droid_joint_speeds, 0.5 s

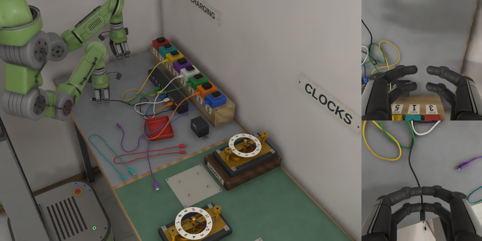R joints -42 -24 59 68 134 128 -71, 353 50 864, 1 1 -100, -38 -93 -1, 0, tips 18 -4 129, 18 5 129, -18 8 130, -18 -7 130. L joints 4 0 45 71 112 157 18, 513 225 939, 0 0 -100, 0 100 0, 15, tips 18 16 131, 18 -16 131, -18 -16 130, -18 16 130. Torso joints 766. Base. Camera -6 -1280 1966, 36 64 -68, 87 -49 -1

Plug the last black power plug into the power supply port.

[0.31, 0.04, 0.03, 0.16, -0.31, 0.44, 1.18, 1.00, 0.000, 0.000, 0.000, 0.000, 0.000, 0.000, 0.000, 0.000, 0.000, 0.000, 0.000, 0.000, 0.00, 0.00, 0.00, 0.00, 0.00, 0.00, 0.00, 0.88, 0.000, 0.000, 0.000, 0.000, 0.000, 0.000, 0.000, 0.000, 0.000, 0.000, 0.000, 0.000, 0.000, 0.000, 0.000, 0.000]
